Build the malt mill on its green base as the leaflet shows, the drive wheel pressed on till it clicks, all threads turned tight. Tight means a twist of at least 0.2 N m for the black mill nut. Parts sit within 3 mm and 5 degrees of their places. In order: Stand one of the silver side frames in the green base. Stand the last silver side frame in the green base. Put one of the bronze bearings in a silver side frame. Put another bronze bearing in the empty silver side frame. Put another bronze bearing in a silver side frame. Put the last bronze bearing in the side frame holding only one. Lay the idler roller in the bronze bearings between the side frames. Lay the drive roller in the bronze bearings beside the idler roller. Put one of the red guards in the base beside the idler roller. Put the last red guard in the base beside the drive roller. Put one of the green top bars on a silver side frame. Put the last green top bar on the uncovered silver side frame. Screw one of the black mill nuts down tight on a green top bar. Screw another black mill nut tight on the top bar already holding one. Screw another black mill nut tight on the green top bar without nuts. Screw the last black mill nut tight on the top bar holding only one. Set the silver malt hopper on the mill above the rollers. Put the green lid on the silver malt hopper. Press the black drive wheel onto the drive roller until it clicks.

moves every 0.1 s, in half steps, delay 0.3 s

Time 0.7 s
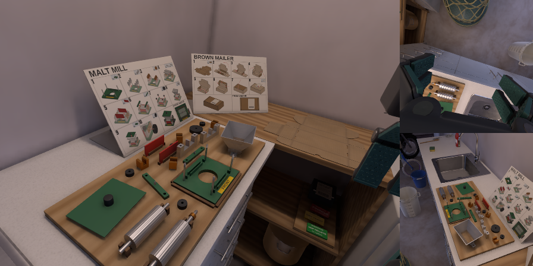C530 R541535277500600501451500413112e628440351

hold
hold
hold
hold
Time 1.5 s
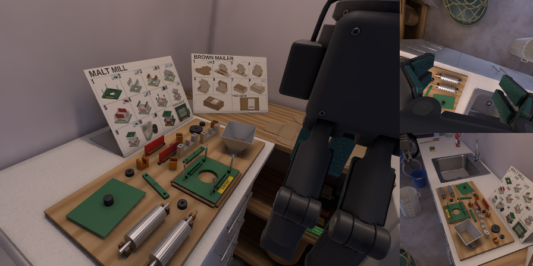C530 R529536285500600500451500413112e616440359

R492488539500514500500
R488498567500524500500
R487514589500532500500e521506532
R484526599500534500500e519510538
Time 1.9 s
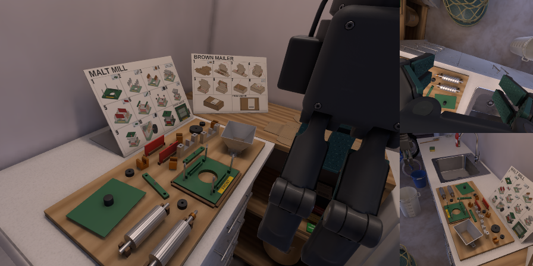C530 R528534287500600500448500414112e617440359

R481532602500534500500e517510534
R484536599500536500500e515510527
R483536596502536501500e512510524
R482536598502534501500e507510523
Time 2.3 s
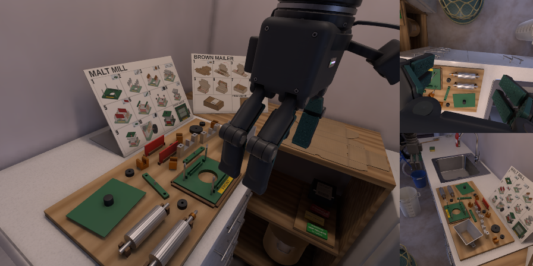C530 R526537303500600500432500426112e621441365

R482536600503534500500e506510522
R482536600500536500500e503512522
R482534598500536500500e500512520
R482534598502534501500e498512519
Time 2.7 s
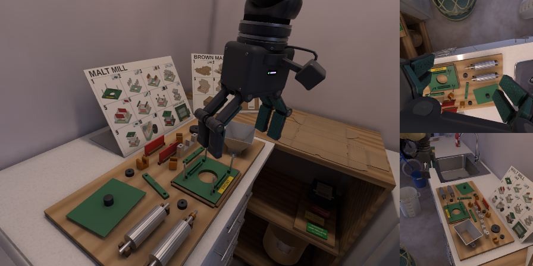C530 R522545324500600499416500446112e624443372

R482536598503534500500e495514519
R484536599503534500500e492516519
R484536599502536501500e491516518
R484536599502536501500e488518519
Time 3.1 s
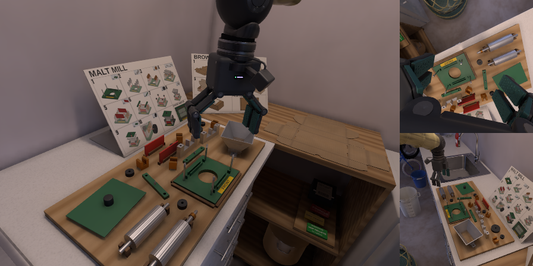C530 R517553348500600499404500473111e624446377

R482534598502536501500e485520519
R482536598502534501500e482522519
R482536598502534501500e481524518
R482536598503534500500e478526518
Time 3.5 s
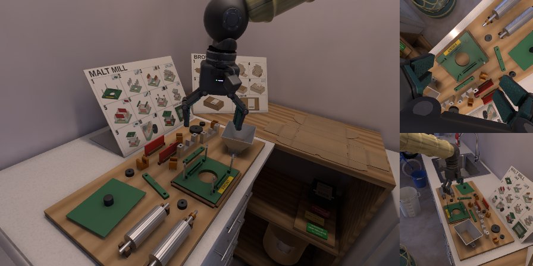C530 R514560367500600499400500496112e622450382

R482534598502534501500
R483536593502534501500
R485536585502530501500
R485532567502524501500
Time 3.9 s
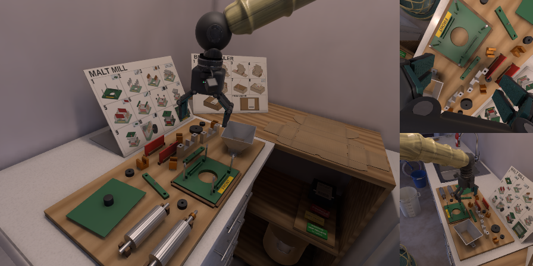C530 R509569391500600500403500525112e617456386

R489526550500518500500e483524515
R494520531501512498500e489518511
R498514516502506501500
R499508504502502501500
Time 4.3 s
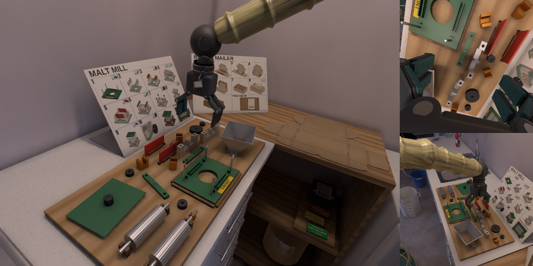C530 R506577408500600499411500545112e612462390

R500502500
hold
hold
hold
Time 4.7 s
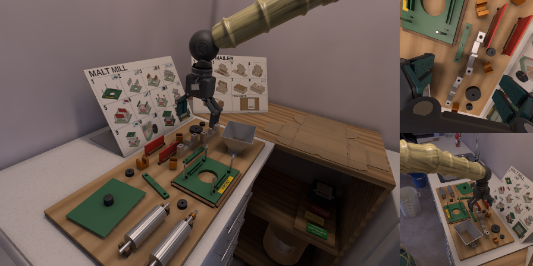C530 R505580411500600500413500548112e610465392

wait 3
R500498497
hold
hold
R498500499
hold
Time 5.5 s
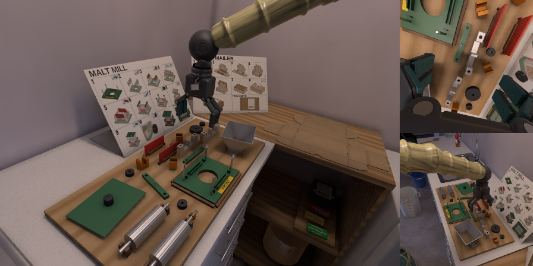C530 R505579411500600500412500548112e610465392

R494506498500500500460
R488516496498502499460
R483524492500502497460
R481528492500500497460
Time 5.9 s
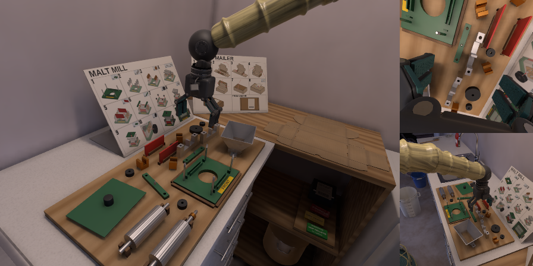C530 R505579411500600500412500548112e610465392

R485524493501500498460
R491516495500500500473
R497508498
R498504499
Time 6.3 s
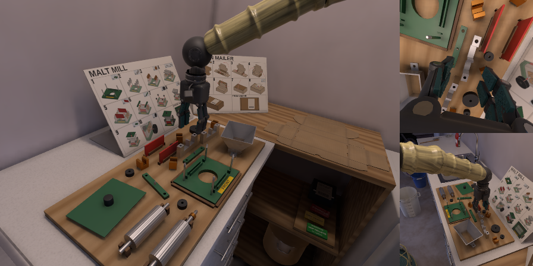C530 R501585410502600499413502549051e605468391

R500502500
hold
hold
R500522500501500498495
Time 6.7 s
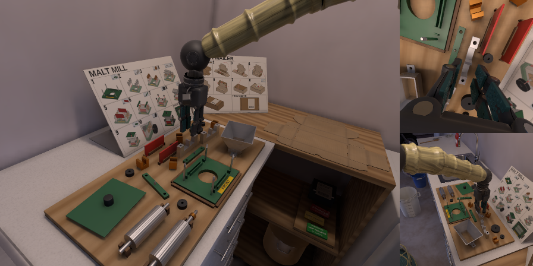C530 R501587409502600499413502549029e603469391

R500544500e484520508
R498558499e483526512
R500556500e484524510
R501544498
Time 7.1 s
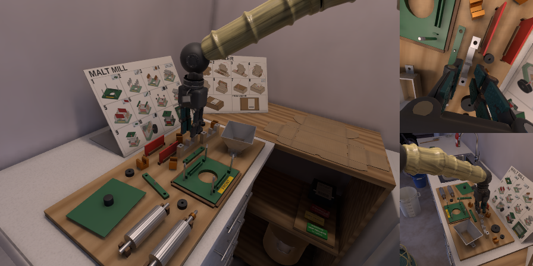C530 R501588409502600500413502549024e602470391

R500526497
R498514499
R500506500
hold
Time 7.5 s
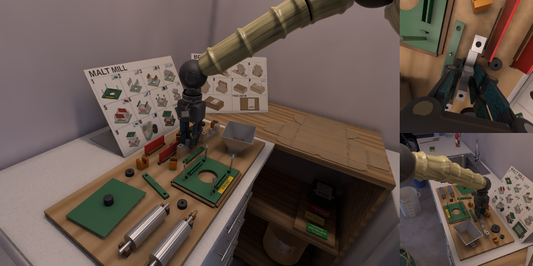C530 R501600409502600500413502549024e598475393

R501500498
hold
hold
R500498500500500500476
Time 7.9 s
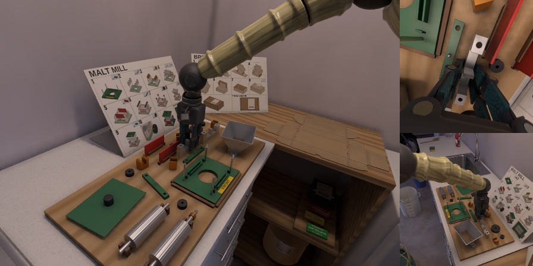C530 R501602409502600500413502549024e598476393

hold
hold
hold
R500496500
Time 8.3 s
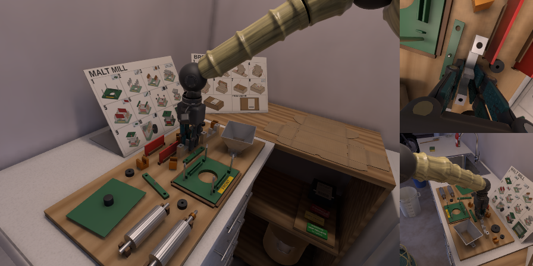C530 R501602409502600500413502549021e598476393

R500478497500498500500
R500456490500492500500
R503442467500472500500e527474498
R506442444499452502500e534474502
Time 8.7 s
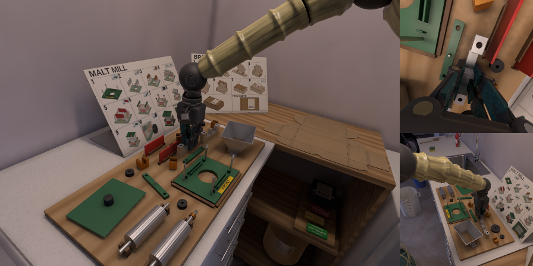C530 R501602409502600500413502549015e598476393

R509452433499442502500e530478501
R507466432498440499500e523488503
R506476431498438499500e516494505
R507482429498438499500e514496508
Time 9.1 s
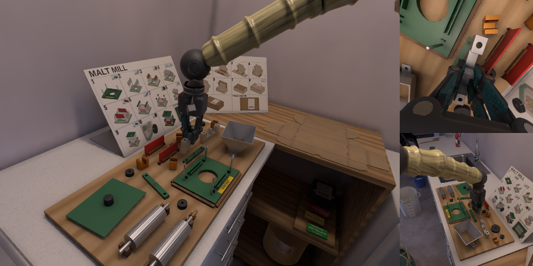C530 R502590401501600500403501526015e603470392

R507480429497438500500
R507480429497438500500
R507482429497438500500e508502506
R506484431498440499500e505506507
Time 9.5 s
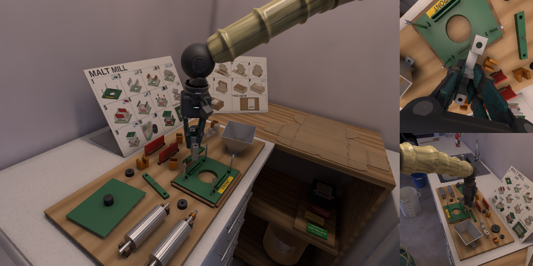C530 R503585386502600501402502480015e607468393

R506486434498442499500e502506507
R508488438498444499500e501506506
R507492449497454500500
R504498460497466500500
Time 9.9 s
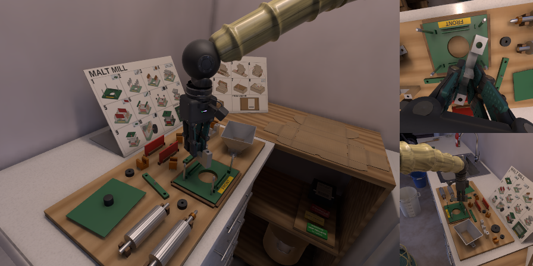C530 R505582373502600500418502443015e609468394

R501502476500478500500
R501506483500486500500
hold
R500502497
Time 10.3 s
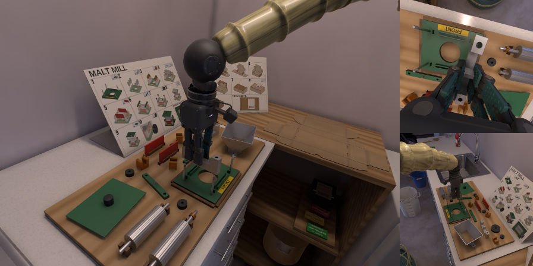C530 R506580362502600500444501417015e609469394

R500500500500500500500
hold
hold
R498514499502498501500
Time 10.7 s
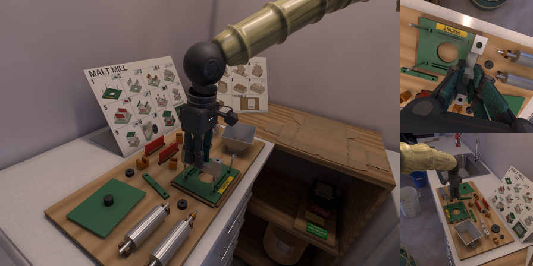C530 R506581360502600500448501415015e608469394

R497530500
R497544500e482518504
R499562502e477524507
R499558502e478522506
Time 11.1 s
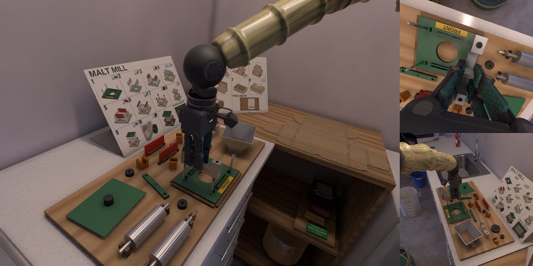C530 R506583360501600500449501414015e607469394

R500548500502500501500e480518502
R501532498e484514500
R501522498
R500512500
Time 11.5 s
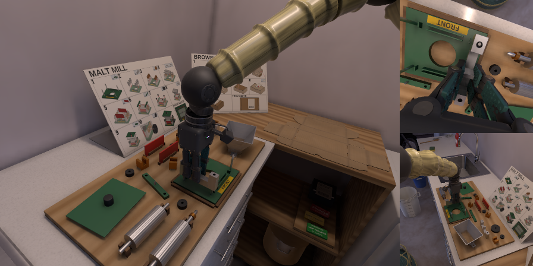C530 R506594360502600500448501414015e603473395

R500504500
hold
hold
R500500500500500500524
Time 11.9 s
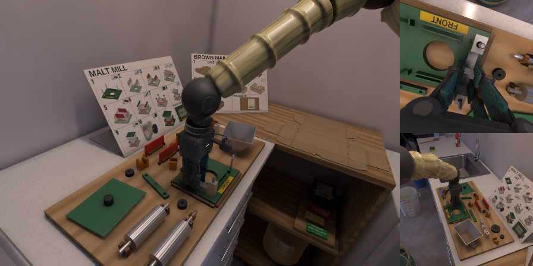C530 R506599360501600501448501414015e600475395

hold
hold
hold
R501488498
R501470498
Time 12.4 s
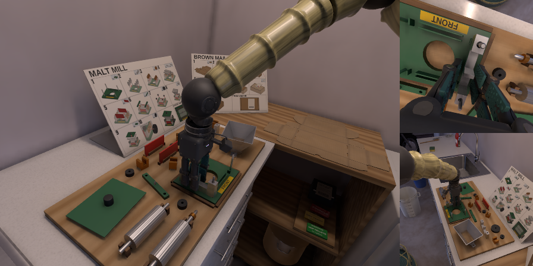C530 R506599360501600501449501414038e600475395

R501454498
R501446498e520484500
R501442511500492500500
R506436535498478499500
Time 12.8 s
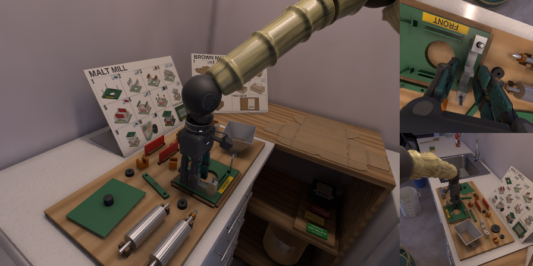C530 R506596360501600501449501414039e602474395

R515446565498462499500
R521466590498448499500e556532559
R523486604498438499500e557548567
R522500608498436499500e552552563
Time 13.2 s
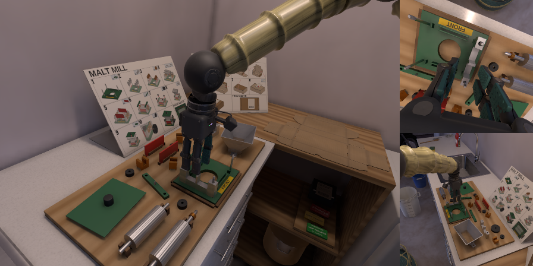C530 R506584363501600501455501411039e608471397

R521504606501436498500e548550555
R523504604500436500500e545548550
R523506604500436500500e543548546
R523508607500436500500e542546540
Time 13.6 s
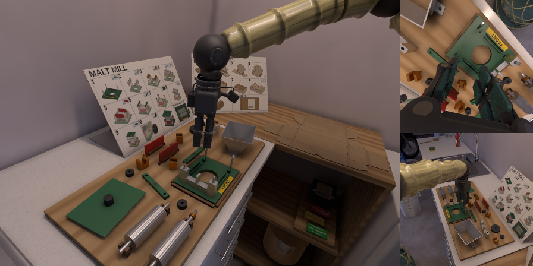C530 R511579385501600500496500400039e620479410

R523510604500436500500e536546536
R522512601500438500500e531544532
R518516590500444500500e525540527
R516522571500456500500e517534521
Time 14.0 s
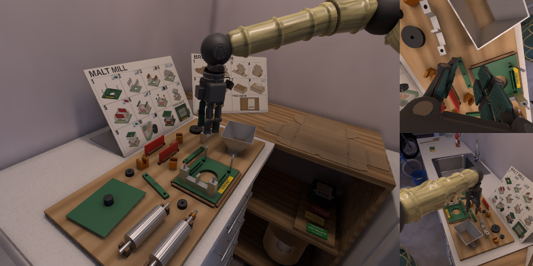C530 R515580405501600500537499407039e630490420

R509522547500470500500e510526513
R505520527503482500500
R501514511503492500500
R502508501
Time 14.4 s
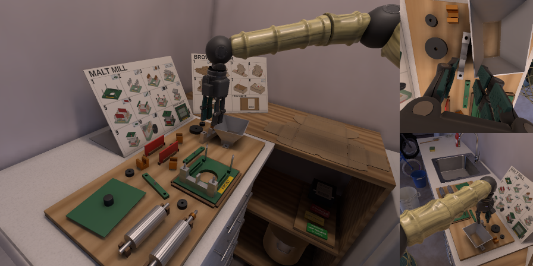C530 R519584427502600499575498434039e636499426

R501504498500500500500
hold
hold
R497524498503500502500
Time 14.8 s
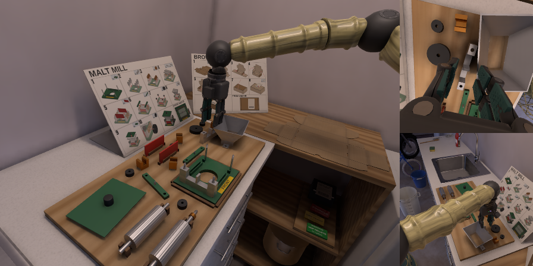C530 R520587431502600500580498440039e636501427

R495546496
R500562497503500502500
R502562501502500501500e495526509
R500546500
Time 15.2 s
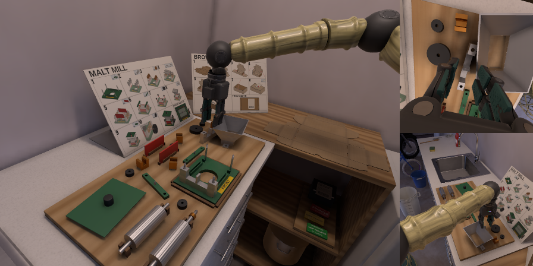C530 R519588431501600500580499440038e636502427

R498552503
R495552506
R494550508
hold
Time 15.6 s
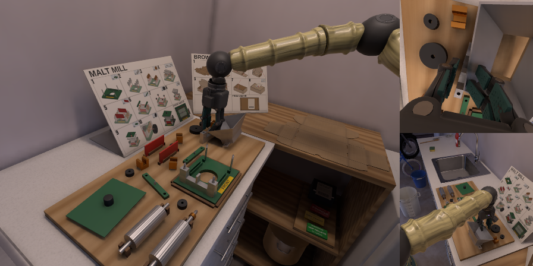C530 R520595430500600501580500440037e635504428

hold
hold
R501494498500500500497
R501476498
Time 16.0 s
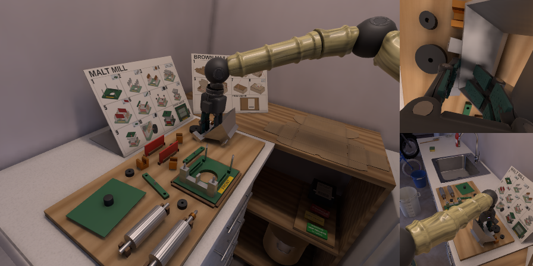C530 R519600431500600501580500440036e634506429

R500456497
R499446494e512486497
R498454496
R500476500
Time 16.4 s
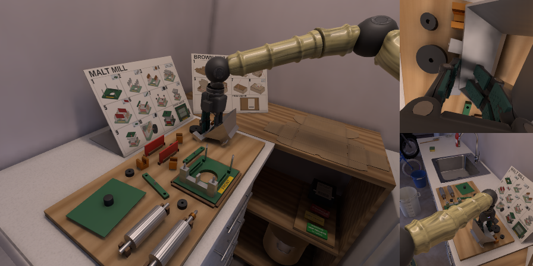C530 R519598431501600501580500440035e635505428

hold
hold
R500486497
R500474497
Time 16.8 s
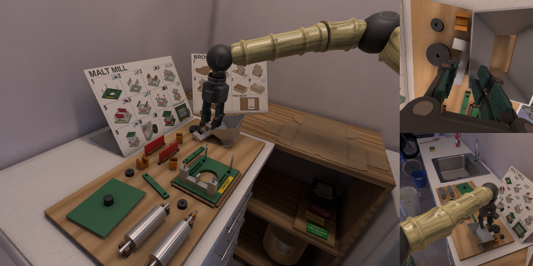C530 R519590431500600501580501440038e636502428

R500468500
R500468500
R498466499
R498466499500496500500
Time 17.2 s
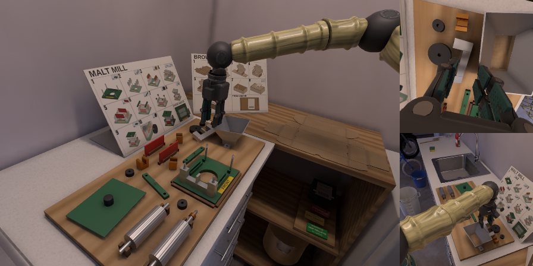C530 R519587431500600501580501440039e637501427

R497470500495482503500e509506505
R492476504491464505500e511520511
R491492508487452507500e505530514
R488504509485446506500e497534513
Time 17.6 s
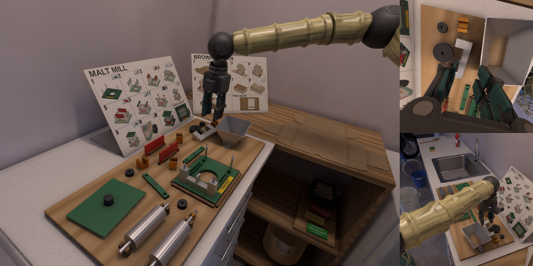C530 R519581431500600501580501440039e638498426

R487510507483442505500e487540513
R488514506482442504500
R488518506482442501500
R488516506482442501500
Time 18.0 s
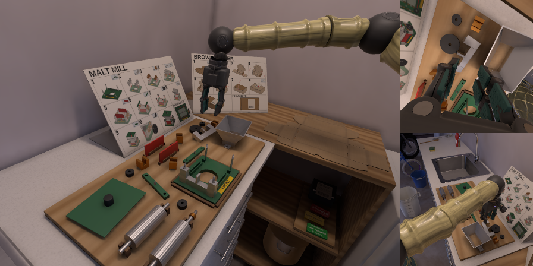C530 R517577432497600491595500470039e638503429

R488514506481442498500
R489514507482442496500e445534495
R489516507485444493500e439534490
R489518507485444490500
